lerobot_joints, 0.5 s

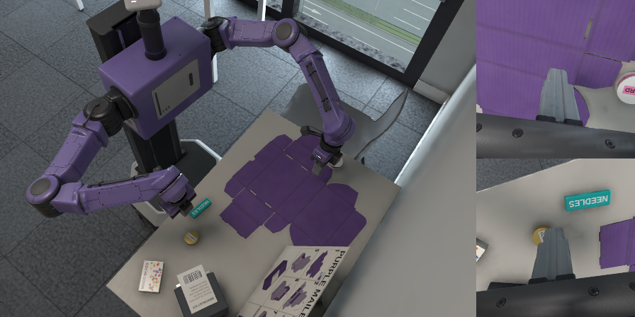R joints 96 71 99 118 -36 -121 91, 429 -269 114, 0 10 -100, 0 100 10, 0. L joints 117 18 47 61 -15 -85 49, 631 134 78, 0 -21 -98, 1 98 -21, 0. Torso joints 614. Base. Camera 868 -528 1230, -34 39 -86, 74 67 1
{"right_j1.pos": 96.0, "right_j2.pos": 71.3, "right_j3.pos": 99.1, "right_j4.pos": 118.3, "right_j5.pos": -35.6, "right_j6.pos": -121.5, "right_j7.pos": 90.6, "right_grip.pos": 0, "left_j1.pos": 117.1, "left_j2.pos": 18.1, "left_j3.pos": 47.4, "left_j4.pos": 61.3, "left_j5.pos": -14.7, "left_j6.pos": -84.6, "left_j7.pos": 49.1, "left_grip.pos": 0, "t1.pos": 614.3, "forward.pos": 0.0, "left.pos": 0.0, "turn_left.pos": 0.0}

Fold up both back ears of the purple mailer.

{"right_j1.pos": 91.2, "right_j2.pos": 40.0, "right_j3.pos": 100.0, "right_j4.pos": 93.6, "right_j5.pos": -45.6, "right_j6.pos": -112.0, "right_j7.pos": 91.6, "right_grip.pos": 0, "left_j1.pos": 115.6, "left_j2.pos": 18.3, "left_j3.pos": 47.0, "left_j4.pos": 62.0, "left_j5.pos": -16.2, "left_j6.pos": -81.9, "left_j7.pos": 48.0, "left_grip.pos": 0, "t1.pos": 615.8, "forward.pos": 0.0, "left.pos": 0.0, "turn_left.pos": 0.0}
